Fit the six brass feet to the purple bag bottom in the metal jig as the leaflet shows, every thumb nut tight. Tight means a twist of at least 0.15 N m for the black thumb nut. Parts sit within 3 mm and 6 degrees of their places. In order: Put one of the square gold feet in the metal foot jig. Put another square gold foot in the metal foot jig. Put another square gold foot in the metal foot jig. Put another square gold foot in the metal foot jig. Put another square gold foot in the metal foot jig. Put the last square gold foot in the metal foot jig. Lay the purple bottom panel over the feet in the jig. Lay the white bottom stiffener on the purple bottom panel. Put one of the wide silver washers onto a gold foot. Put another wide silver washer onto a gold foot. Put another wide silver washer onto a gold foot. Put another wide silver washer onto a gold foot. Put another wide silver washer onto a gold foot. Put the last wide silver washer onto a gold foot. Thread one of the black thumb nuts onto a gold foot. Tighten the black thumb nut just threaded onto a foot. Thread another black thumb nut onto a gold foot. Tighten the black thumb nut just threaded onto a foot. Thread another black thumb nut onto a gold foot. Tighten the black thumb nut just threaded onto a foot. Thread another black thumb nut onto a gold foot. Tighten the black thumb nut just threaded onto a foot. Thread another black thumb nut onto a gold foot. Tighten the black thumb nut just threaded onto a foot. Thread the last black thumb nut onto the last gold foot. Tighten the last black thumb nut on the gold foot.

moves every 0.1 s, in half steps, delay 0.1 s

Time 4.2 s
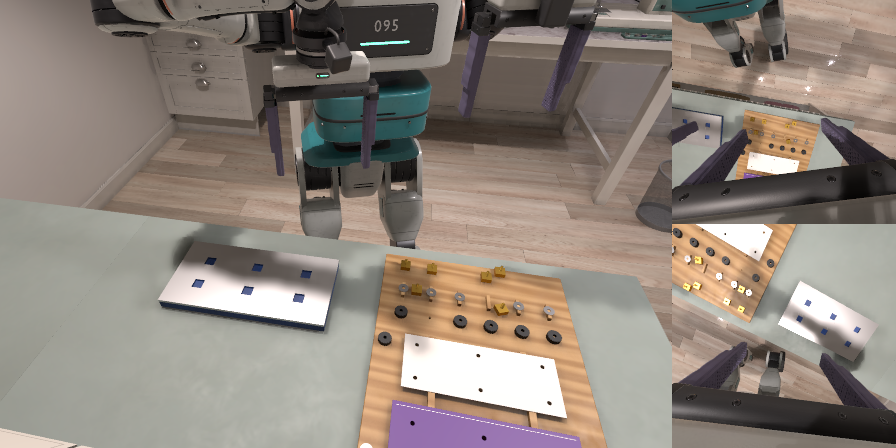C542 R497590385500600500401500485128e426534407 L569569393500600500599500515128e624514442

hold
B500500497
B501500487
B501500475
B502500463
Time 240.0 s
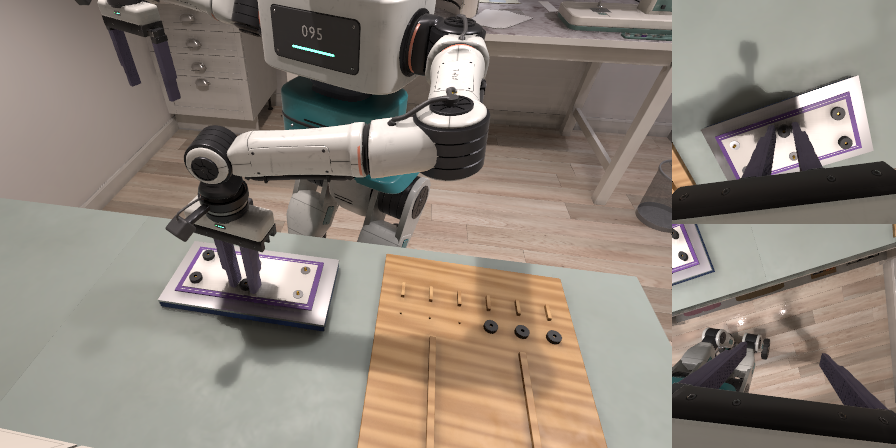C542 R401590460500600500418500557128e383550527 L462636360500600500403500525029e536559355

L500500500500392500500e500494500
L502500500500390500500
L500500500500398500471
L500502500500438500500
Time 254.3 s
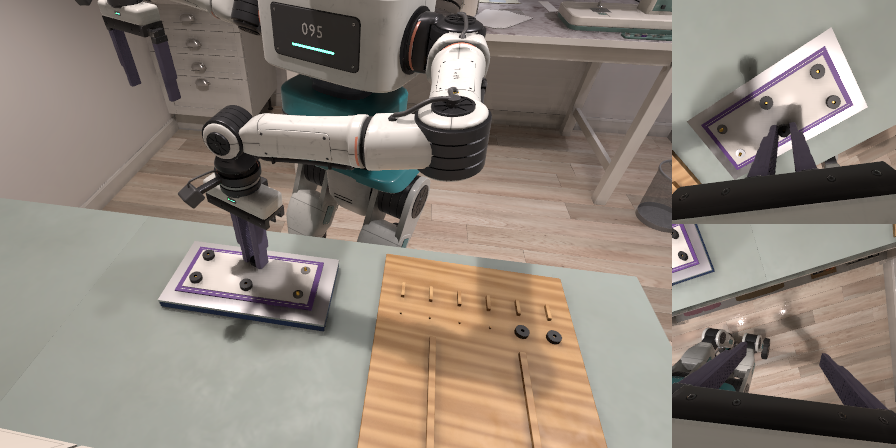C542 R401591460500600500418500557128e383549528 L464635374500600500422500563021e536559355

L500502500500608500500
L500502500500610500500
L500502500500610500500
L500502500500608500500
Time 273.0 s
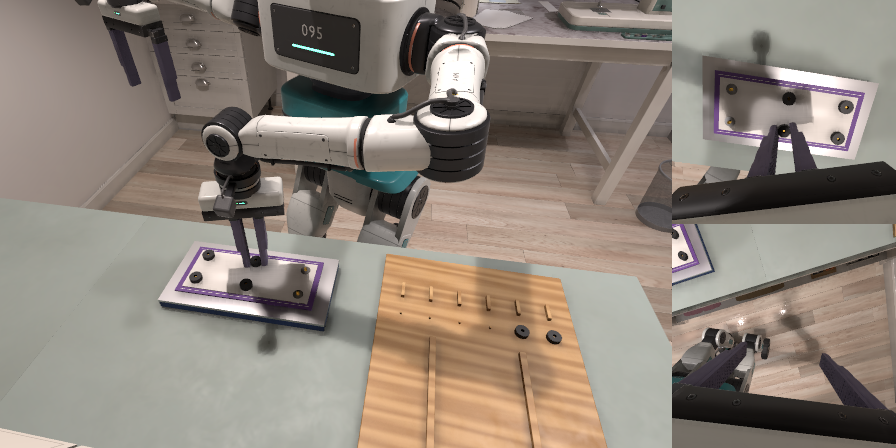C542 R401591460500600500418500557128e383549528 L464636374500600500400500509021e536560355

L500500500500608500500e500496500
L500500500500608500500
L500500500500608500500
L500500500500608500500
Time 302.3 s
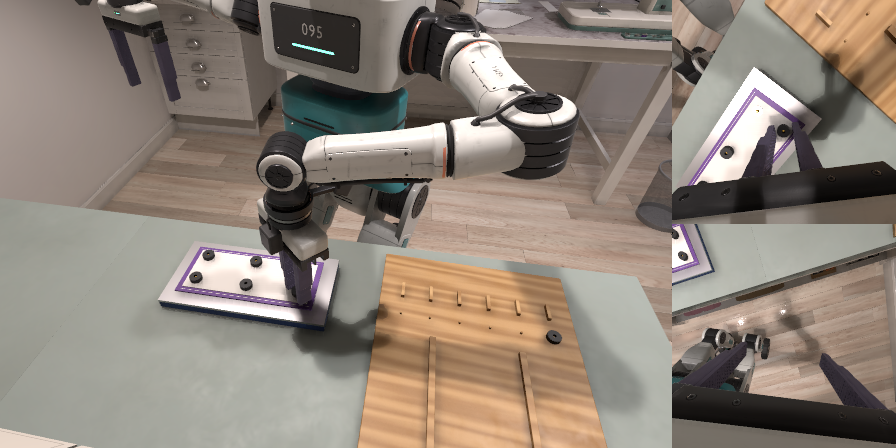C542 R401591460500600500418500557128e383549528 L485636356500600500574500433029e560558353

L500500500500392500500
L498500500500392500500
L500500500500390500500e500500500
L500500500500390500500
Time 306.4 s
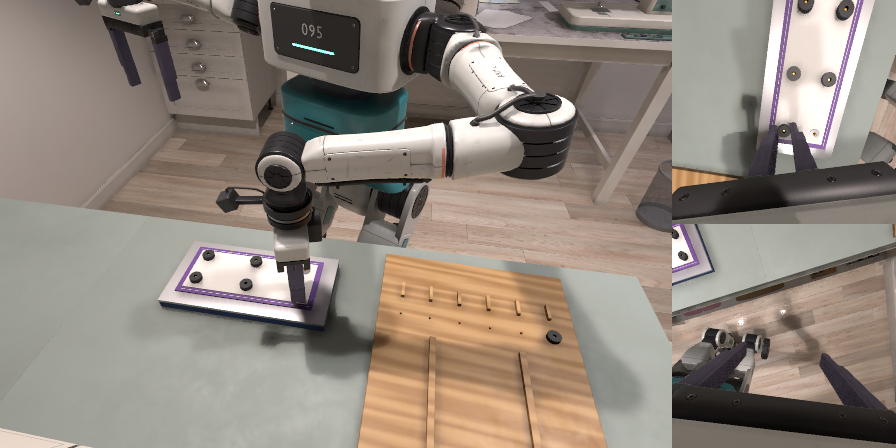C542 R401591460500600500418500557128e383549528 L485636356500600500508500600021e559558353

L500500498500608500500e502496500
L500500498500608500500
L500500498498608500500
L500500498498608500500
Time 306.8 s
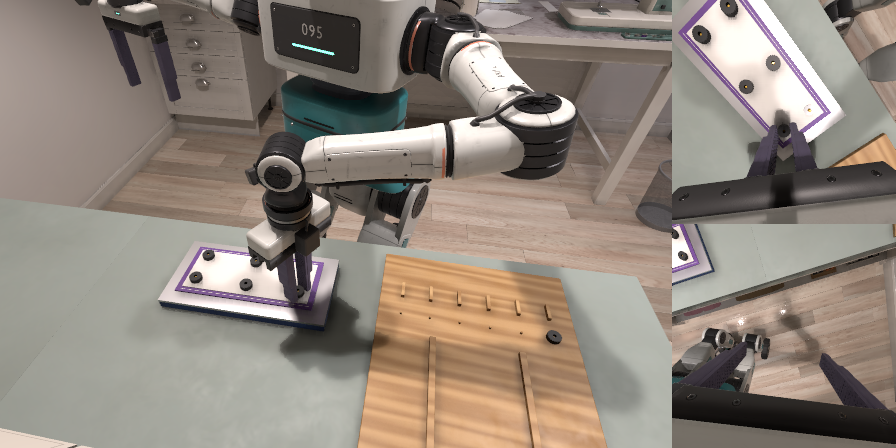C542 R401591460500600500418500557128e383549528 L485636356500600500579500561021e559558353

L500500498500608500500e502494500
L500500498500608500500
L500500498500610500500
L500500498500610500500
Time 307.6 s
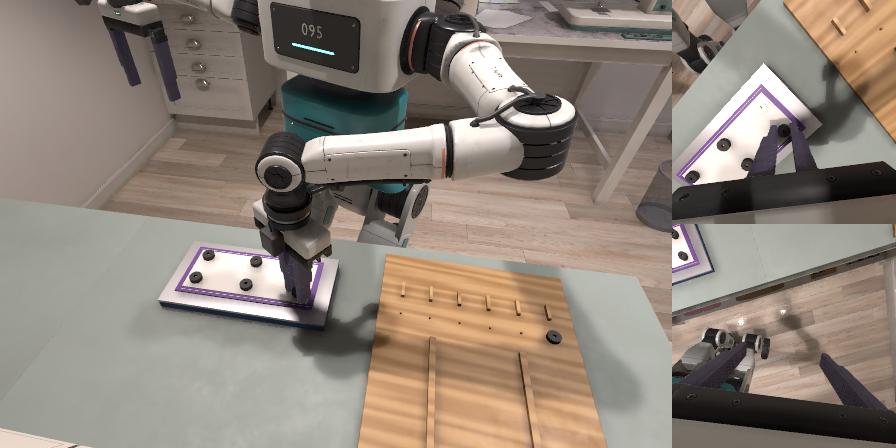C542 R401590459500600500418500557128e383548528 L485636356500600500552500415021e560557353

L500500498500562498508
hold
L500500500500502500500
L500500502500492500500
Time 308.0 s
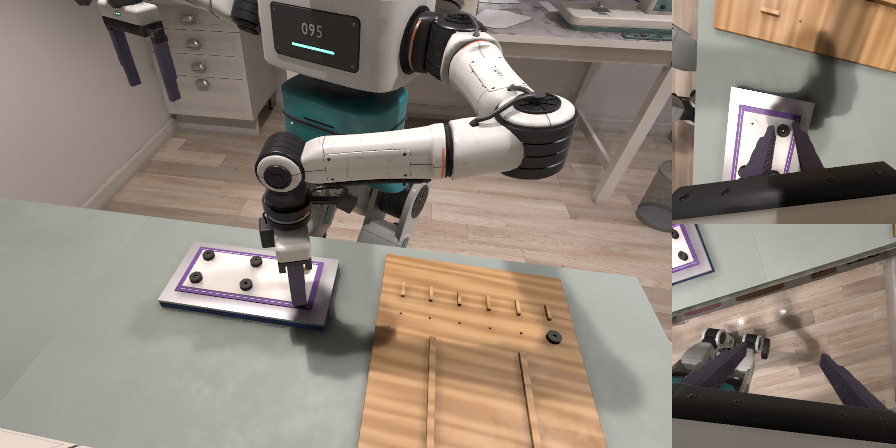C542 R401591460500600500418500557128e383548528 L485636356500600500517500401029e559558353

L500500502500454500500
L500500500500412500500e502498500
L500500500500394500500
L500500500500392500500
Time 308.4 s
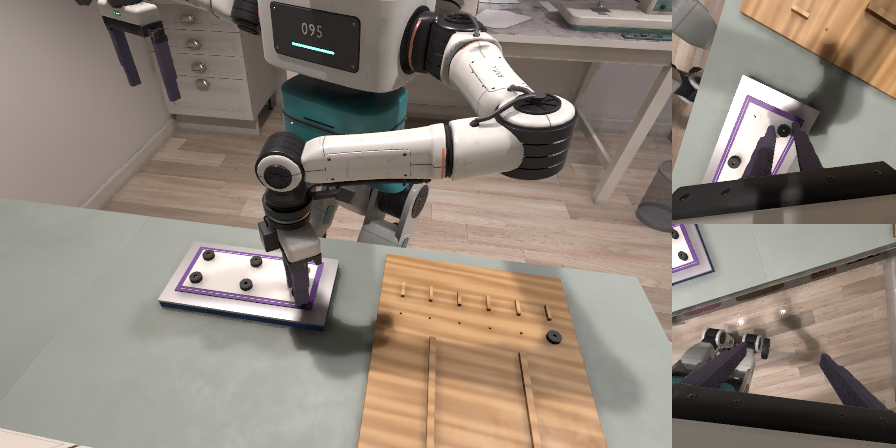C542 R401591460500600500418500557128e383548528 L485636356500600500559500419029e559557353

L500500500500392500500e502498500
L500500500500392500500
L500500500500392500500
L500502500500392500500
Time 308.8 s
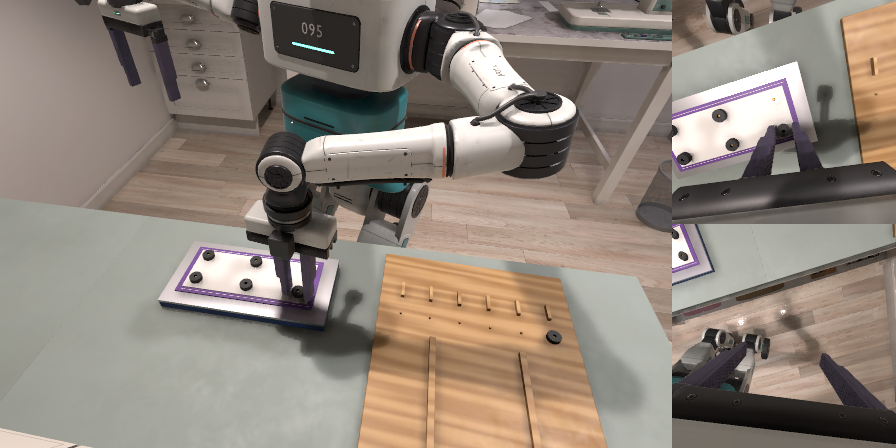C542 R401590460500600500418500557128e383548528 L485636356500600500598500478029e559557353

Re500502500 L500500500500390500500e498496500
L500500500500390500500
L500500500500392500500
L500500500500392500500
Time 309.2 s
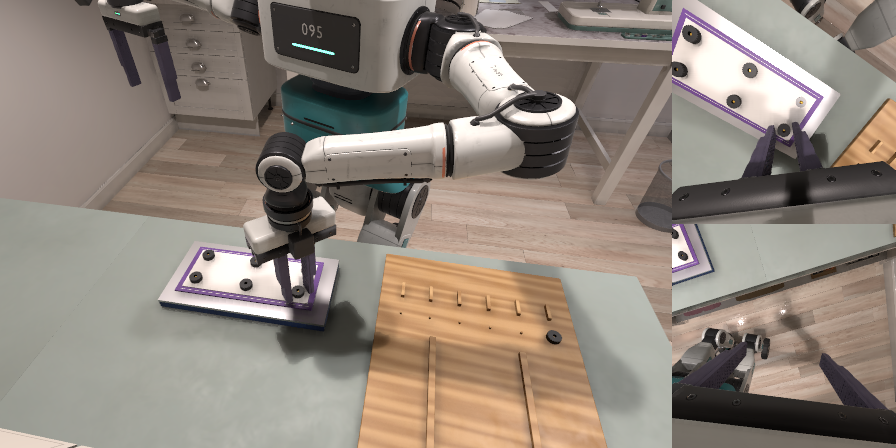C542 R401591460500600500418500557128e383549528 L485636356500600500581500558029e559557353

L500500500500392500500
L500500500500392500500e500498500
Re499504496 L500500500498392500500
L500500500498392500500
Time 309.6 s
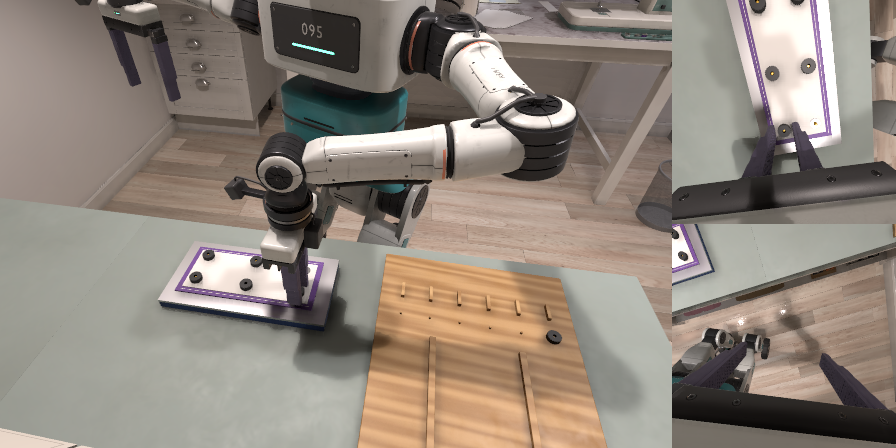C542 R401590460500600500418500557128e383548528 L485636356500600500511500599029e559558353

L500500500500392500500e500500500
L500500500500392500500
L500500500500392500500
Re500502500 L500500500500390500500e500496500
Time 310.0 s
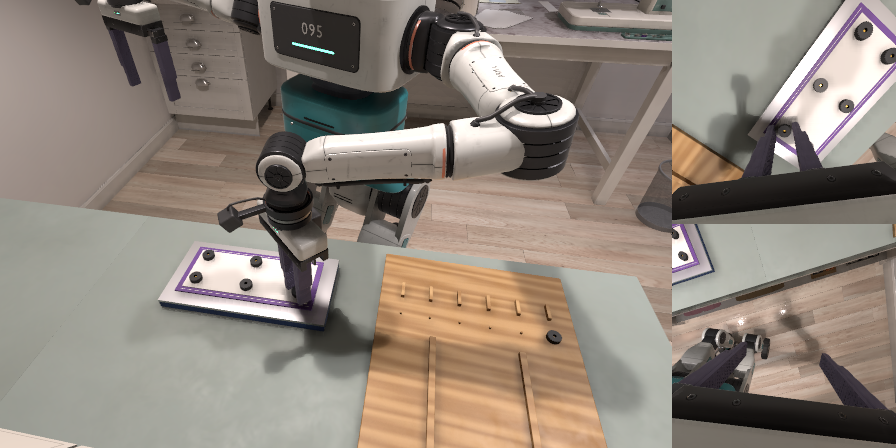C542 R401591460500600500418500557128e383549528 L485636356500600500427500568029e559558353

L500500500500390500500
L500500500500392500500
L500500500500392500500
L500500500500392500500
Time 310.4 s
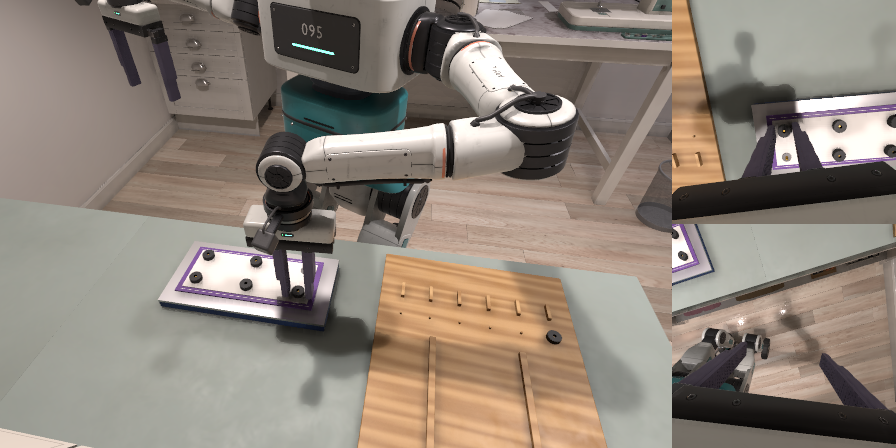C542 R401591460500600500418500557128e383549528 L485636356500600500400500491029e560558353

L500500500500392500500e500498500
L500500500500400500471
L500500500500438500500
L500500500500478498500
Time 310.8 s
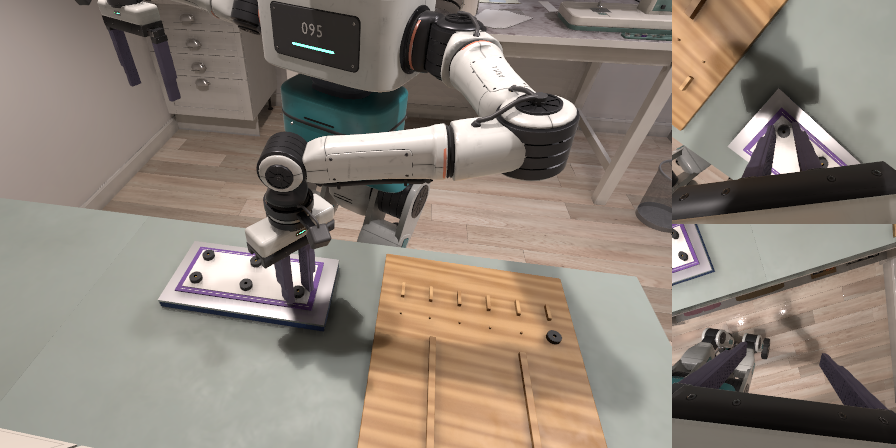C542 R401590460500600500418500557128e383549528 L485636356500600500430500428029e560558353

L500500500
L500500500500500500500
hold
hold
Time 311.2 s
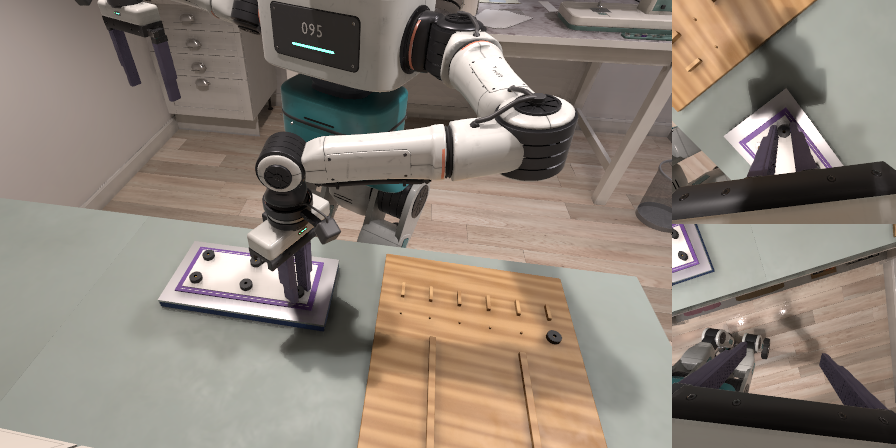C542 R401591460500600500418500557128e383549528 L485636356500600500438500422021e559558353

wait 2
L500500500500546500500
L500500500500594500500
Re500502500 L500500500500608500500e500494500
L500500500500608500500
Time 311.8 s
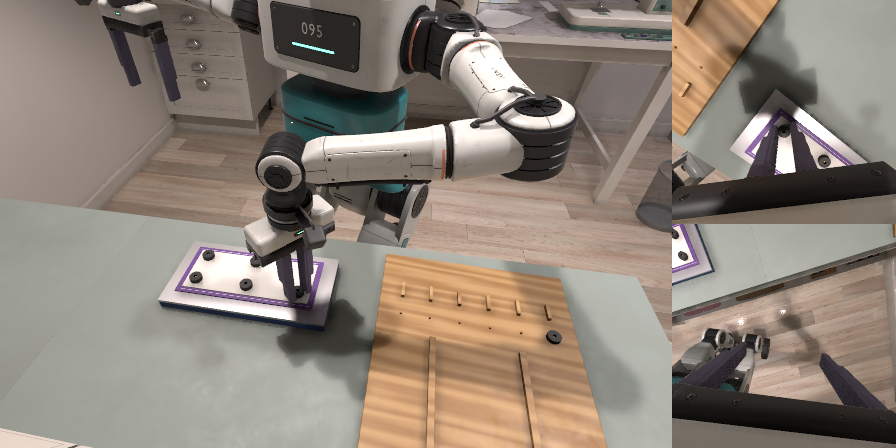C542 R401591460500600500418500557128e383549528 L485636356500600500414500448021e559558353

L500500500500608500500
L500500500500608500500
L500500500500608500500
L500500500500610500500
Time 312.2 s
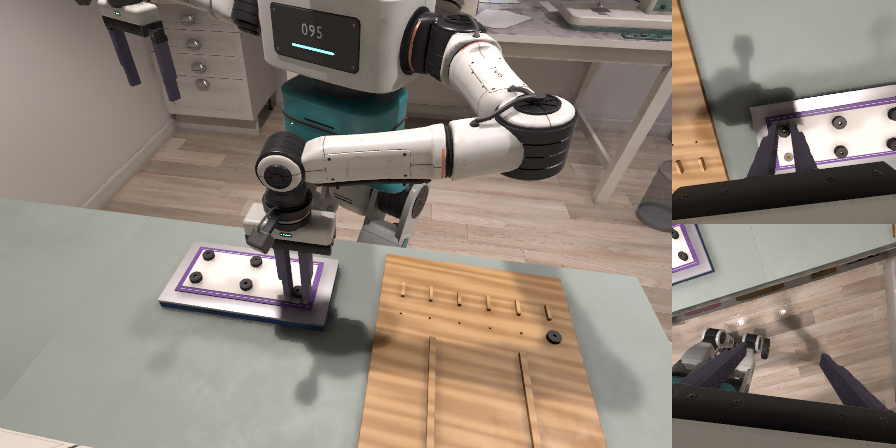C542 R401591460500600500418500557128e383549528 L485636356500600500408500538021e559558353

L502500500500610500500e502496500
L502500500500608500500
L502500500500608498500
L502500500500608498500
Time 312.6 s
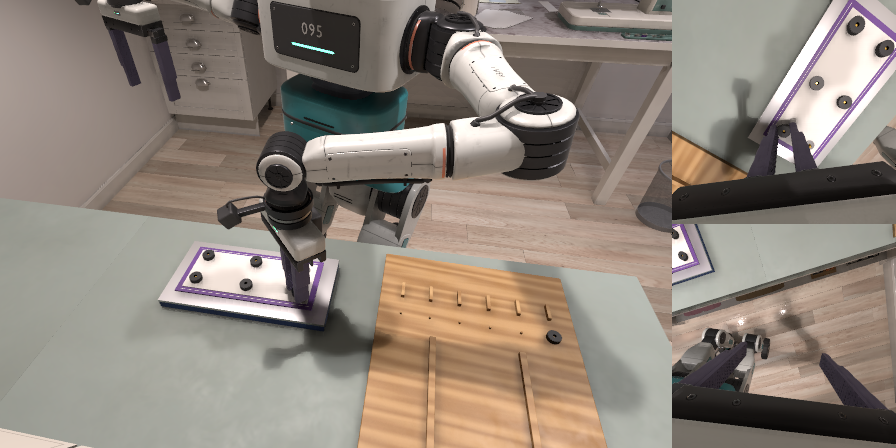C542 R401591460500600500418500557128e383549528 L485636356500600500467500594021e559558353

Re500502500 L502500498500608500500e498494500
L502500498500608500500
L502500498500608498500
L500500498500610498500
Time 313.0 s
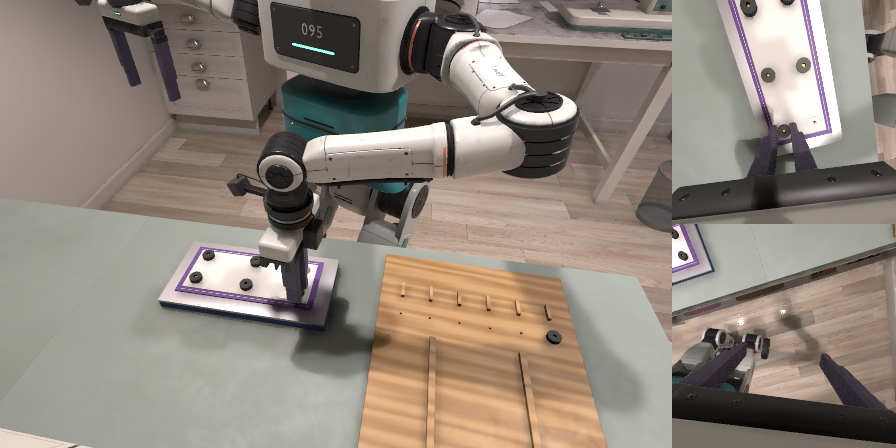C542 R401591460500600500418500557128e383549528 L485636356499600500538500592021e560557353

L500500498500610500500
L500500498500608500500
L500500498498608500500e500496500
L500500498498608500500
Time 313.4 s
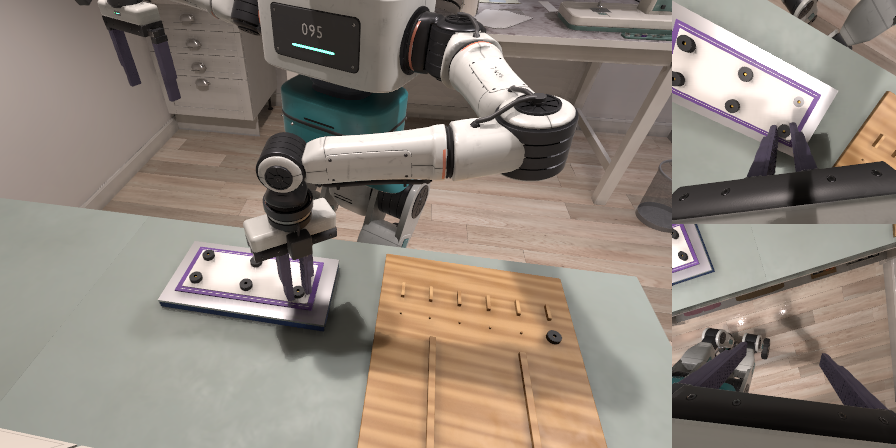C542 R401591460500600500418500557128e383549528 L485636356500600501594500533021e559558353

L500500498500608500500
L500500498500608500500
L500500498500610500500e502496500
L500500498498610502500
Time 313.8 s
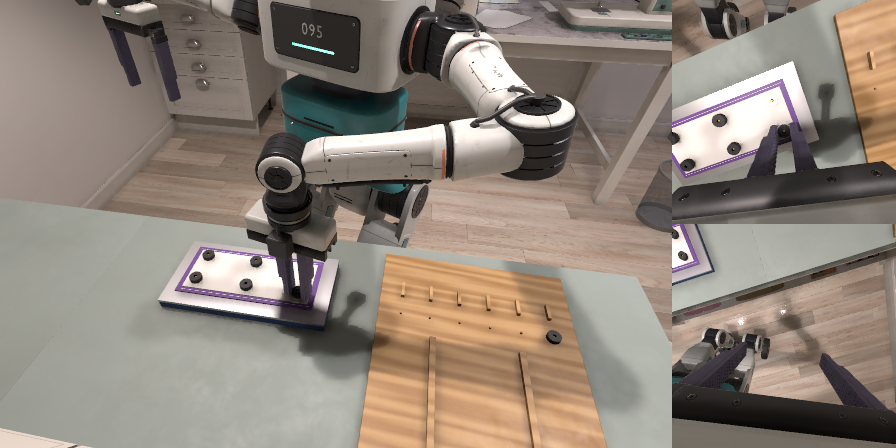C542 R401591460500600500418500557128e383549528 L485636356500600501588500453021e559558353

L498500498498608502500
L498500500500600500510
L498500500500562500508
L498500500500522500500
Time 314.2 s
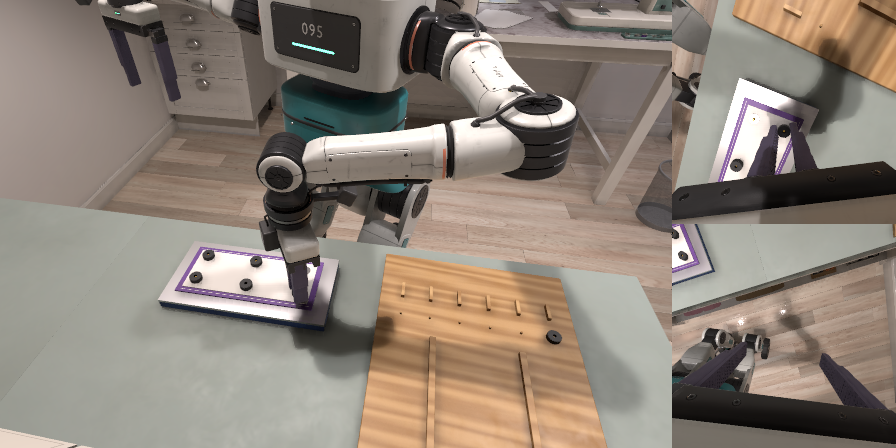C542 R401591460500600500418500557128e383549528 L485636356500600500521500402021e559558353

hold
hold
hold
L502500500500492500500
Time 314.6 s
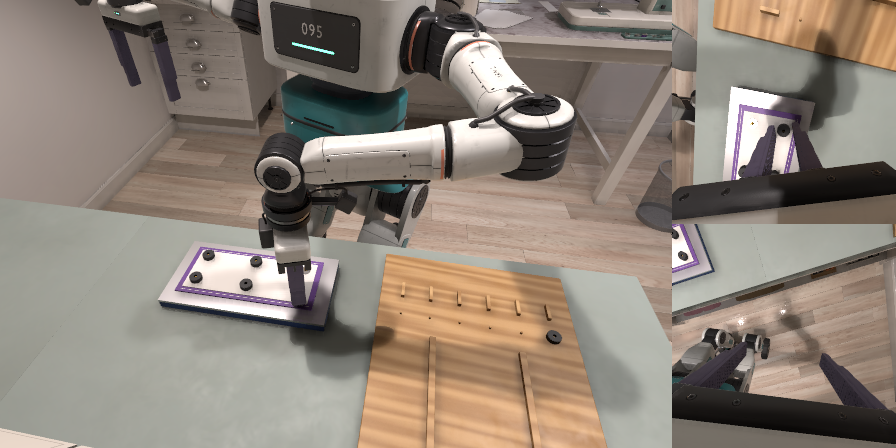C542 R401591460500600500418500557128e383549528 L485636356500600500517500401029e559558353

L502500500498454500500e504492501
L500500500498412500500
L498500500500394500500
L500502500500392500500
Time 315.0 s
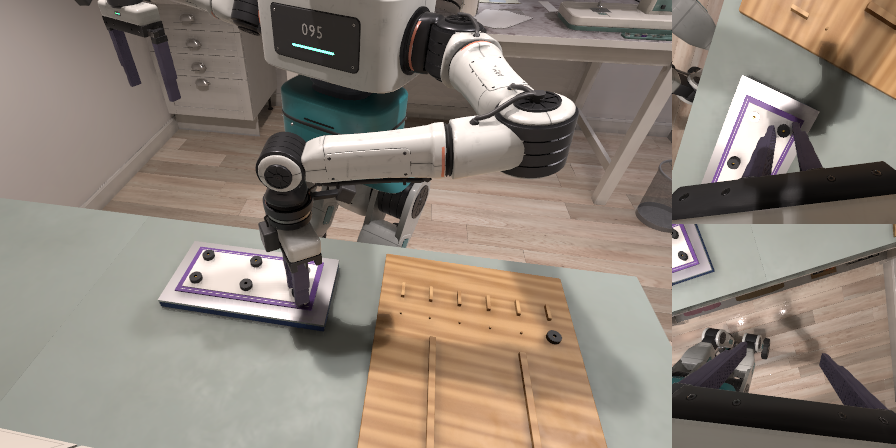C542 R401591460500600500418500557128e383549528 L485636356500600499558499419029e559557353

L500500500500392500500
L500500500500392500500e502496500
L500500500500390500500
L500500500500390500500
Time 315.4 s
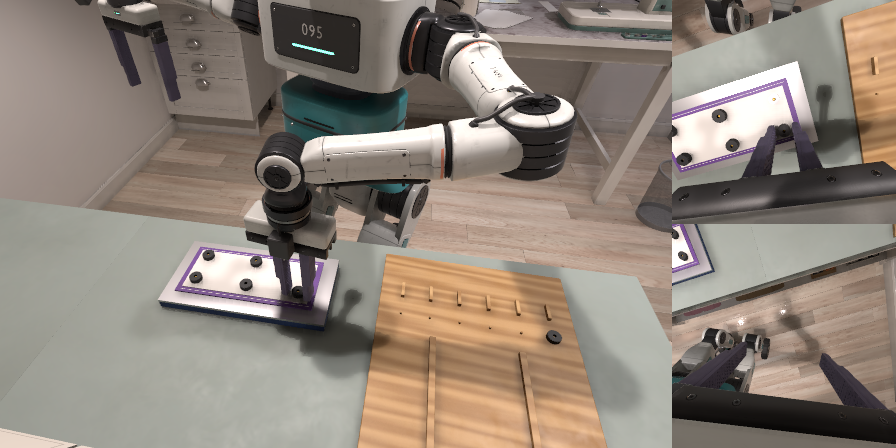C542 R401591460500600500418500557128e383549528 L485636356501600500599499489029e559557353

L500500500500392500500
L500500500500392500500
L500500500500392500500e504494501
L500500500500392500500
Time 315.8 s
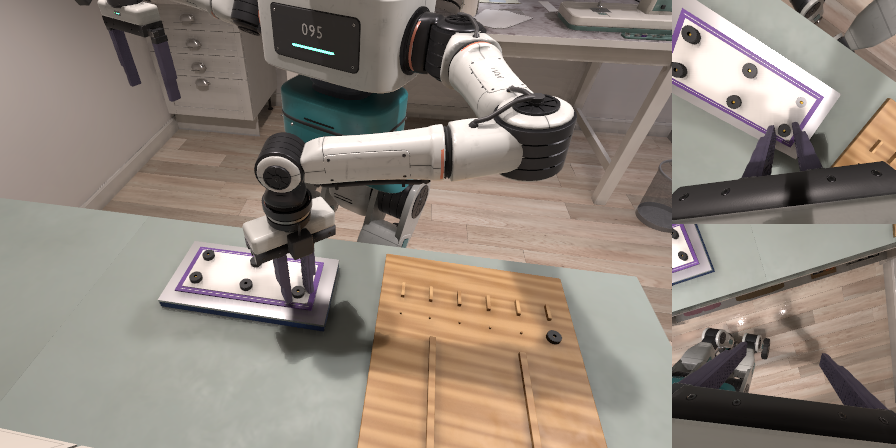C542 R401591460500600500418500557128e383549528 L485636356501600500581500558029e559558353

L500500500498392500500
L500500502498392500500
L500500502500392500500
L500500500500392500500
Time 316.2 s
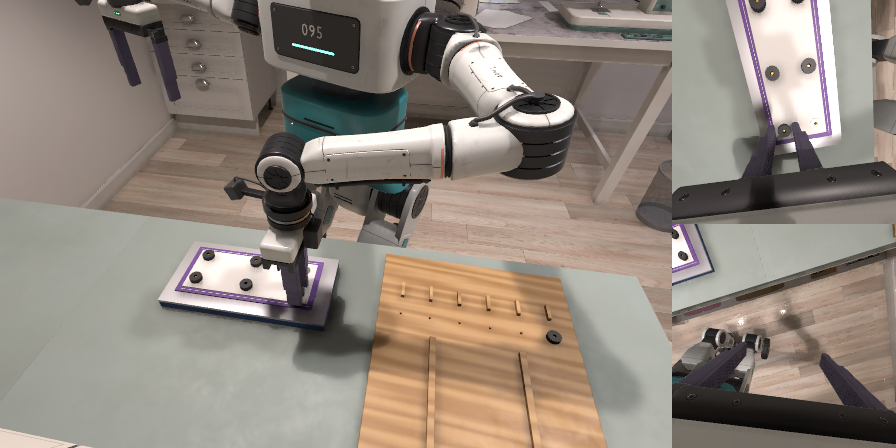C542 R401591460500600500418500557128e383549528 L485636356501600500511500599029e559558353

L500500498500390500500e504494501
L500500500500390500500
L500500500498392500500
L500500500498392500500
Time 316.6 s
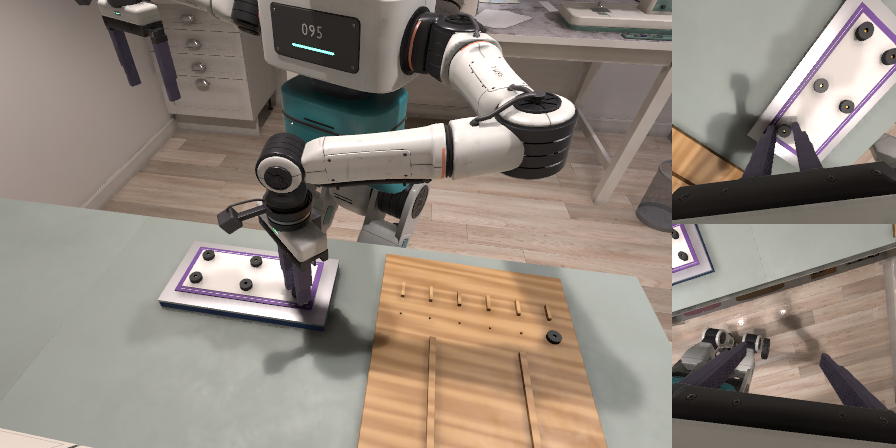C542 R401591460500600500418500557128e383549528 L485636356500600500426500567029e559558353

L500500500500392500500
L500500500500392500500e502498500
L500500500500392500500
L500500500500392500500
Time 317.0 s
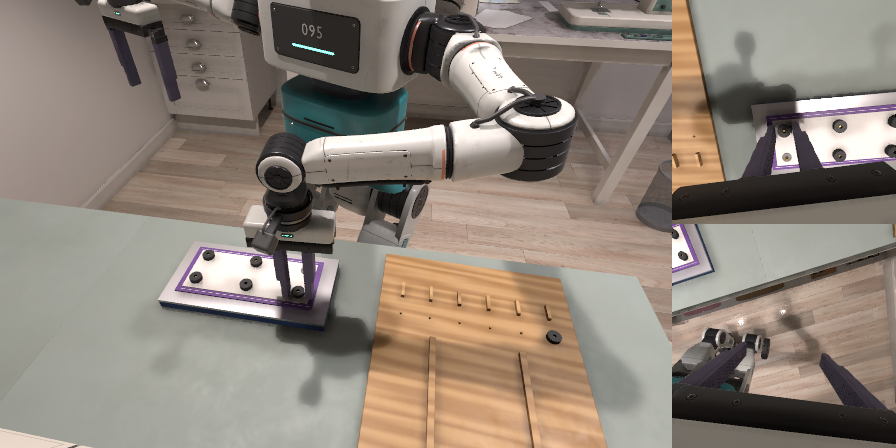C542 R401591460500600500418500557128e383549528 L485636356500600500400500491029e559558353

L500500500500392500500
L500500500500398500471e500498500
L500500500500436500500
hold
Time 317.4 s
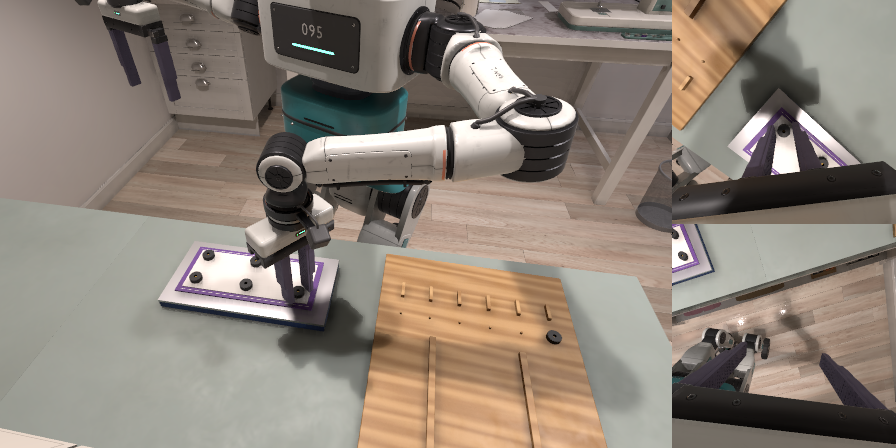C542 R401590460500600500418500557128e383549528 L485636356500600500435500424029e560558353

hold
hold
hold
hold
